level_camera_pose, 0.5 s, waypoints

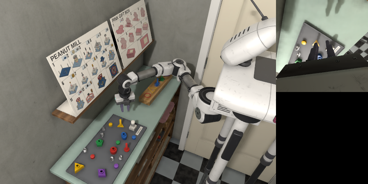R -70 902 921, -1 100 5, 95 -1 31, 26. Base. Camera 1015, 1 64 77, 100 -1 0
R483726480499600505595499531026 B500500500

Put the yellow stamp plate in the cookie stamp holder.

R475730469499600505595500531026
